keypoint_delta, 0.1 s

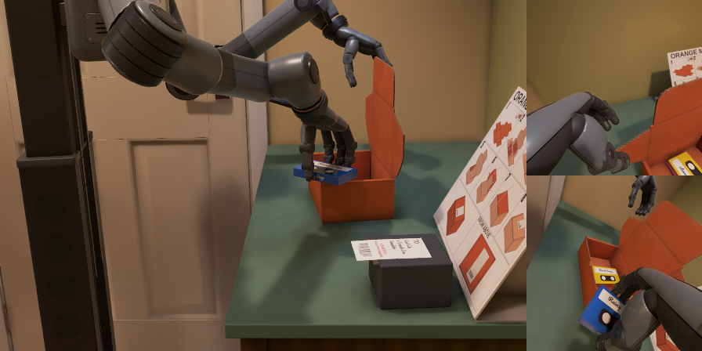R 96 416 1333, -1 100 -1, 61 1 79, 62, tips 17 6 124, 27 85 125, 6 85 125, -16 85 121. L 224 310 1649, 2 88 -48, -100 -1 -5, 47, tips 16 -15 124, 26 -79 125, 6 -79 125, -15 -79 121. Base. Camera 544, -1 31 95, 100 4 0

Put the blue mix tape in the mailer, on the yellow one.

R525496560527501504472500500t501513500i499493500m500496500r500498500 L501501501504499499495499499t500500500m500500500r500500500 B500500500
